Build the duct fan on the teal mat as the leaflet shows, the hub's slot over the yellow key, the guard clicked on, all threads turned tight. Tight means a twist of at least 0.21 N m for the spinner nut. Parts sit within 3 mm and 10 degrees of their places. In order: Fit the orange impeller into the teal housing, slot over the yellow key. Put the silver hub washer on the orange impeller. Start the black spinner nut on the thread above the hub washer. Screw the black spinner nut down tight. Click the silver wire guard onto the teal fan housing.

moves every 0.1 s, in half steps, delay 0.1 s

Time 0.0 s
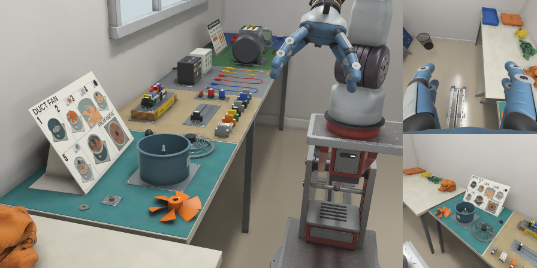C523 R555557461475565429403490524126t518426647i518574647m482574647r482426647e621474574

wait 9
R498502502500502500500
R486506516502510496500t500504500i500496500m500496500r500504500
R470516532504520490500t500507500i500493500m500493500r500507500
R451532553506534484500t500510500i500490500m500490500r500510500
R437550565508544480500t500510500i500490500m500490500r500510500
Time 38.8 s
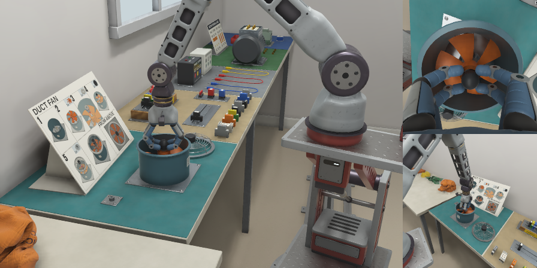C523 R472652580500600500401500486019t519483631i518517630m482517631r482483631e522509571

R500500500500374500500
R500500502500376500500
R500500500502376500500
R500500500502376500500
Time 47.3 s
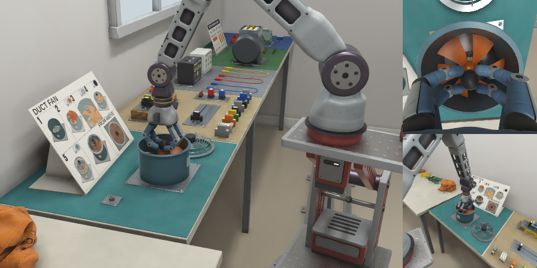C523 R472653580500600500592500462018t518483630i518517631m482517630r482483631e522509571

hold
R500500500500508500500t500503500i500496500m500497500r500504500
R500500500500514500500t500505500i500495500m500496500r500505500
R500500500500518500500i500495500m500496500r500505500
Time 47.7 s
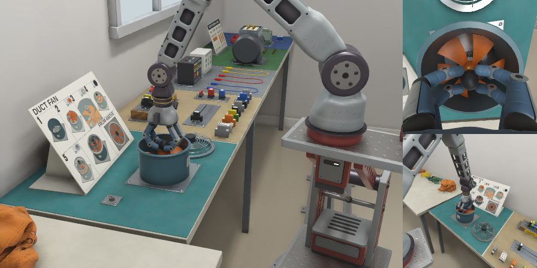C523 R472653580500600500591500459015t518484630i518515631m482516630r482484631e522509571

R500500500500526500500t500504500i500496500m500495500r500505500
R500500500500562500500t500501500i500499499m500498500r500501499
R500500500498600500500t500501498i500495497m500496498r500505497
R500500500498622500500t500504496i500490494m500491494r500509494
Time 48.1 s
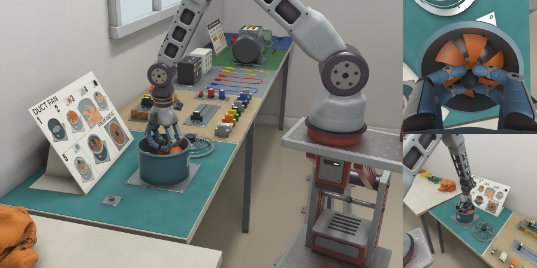C523 R472652580500600500574500433008t518488631i518512631m482513631r482487631e522509570

R500500500498626500500t500508494i500486491m500486491r500514491
R500500500500626500500
R500498500500628500500t500510495i500486492m500485491r500515491
R500498500498628500500
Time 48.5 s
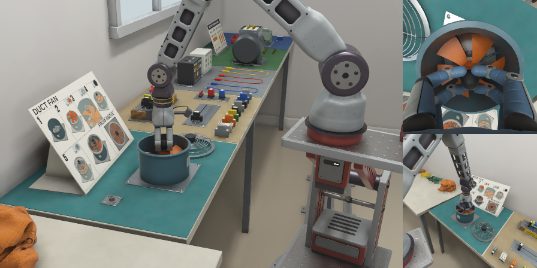C523 R472653580500600500497500400007t518488630i518510630m482513630r482488630e522509570

R500498502498628500500
R500500502498628500500t500509495
R500500500500628500500
R500500500500628500500
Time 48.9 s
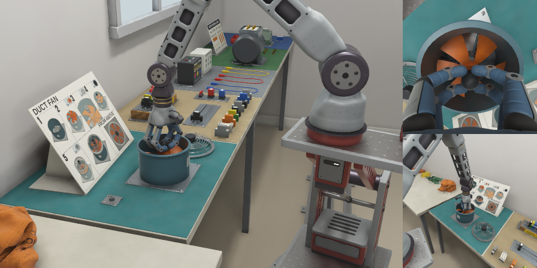C523 R472653580500600500421500439006t518488630i518511630m482513630r482489630e522510571

R500500500498628500500
R500500502499628502500
R500500502500628500500
R500500502500628500500
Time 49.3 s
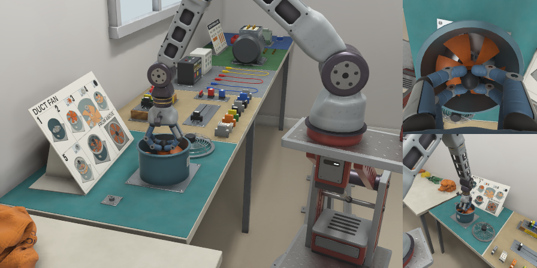C523 R472653579500600500402500522006t518488630i518511630m482513630r482489630e522510571

R500500502500628500500
R500500502500628500500
R500500502498628500500
R500500502499628502500
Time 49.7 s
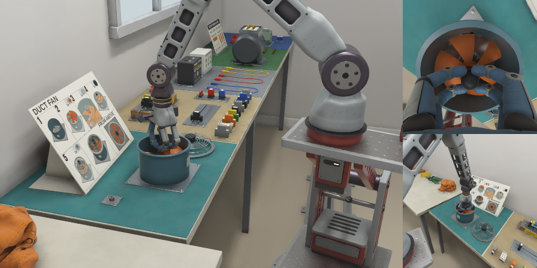C523 R472653580500600500455500589006t518488630i518510630m482513630r482488630e521510570

R500500502500628500500
R502500501500626500500
R502500501500626500500m500484490r500515492
R502500501500628500500
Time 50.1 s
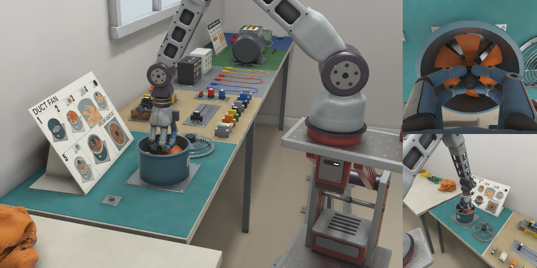C523 R472653580500600500540500592006t518488630i518510631m482512630r482488630e522510571

R500500502498628500500
R500500500498628500500
R500500500500620500500
R500500500500580500500
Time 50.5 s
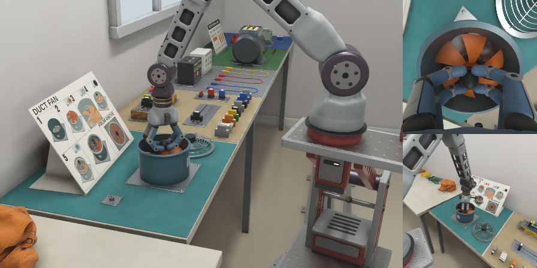C523 R472653580500600500596500527006t518488630i518510631m482512630r482488631e522510571

hold
R500500502500506500500t500508495i500488493m500486491r500512493
Rt500506497i500490495m500488493r500510495
Rt500507496i500490494m500488492r500511494
R500500500500496500500t500503498i500495497m500493496r500506497
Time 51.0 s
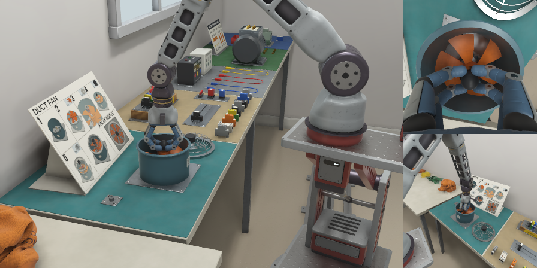C523 R472653580500600500600500503006t518488630i518510631m482512630r482488631e522510571

R500500500500490500500t500500499i500499500m500499500r500501500
R500500500500484500500t500499500i500501500m500501500r500499500
R500500500500480500500
R500500500500476500500t500498500i500501500m500502500r500499500
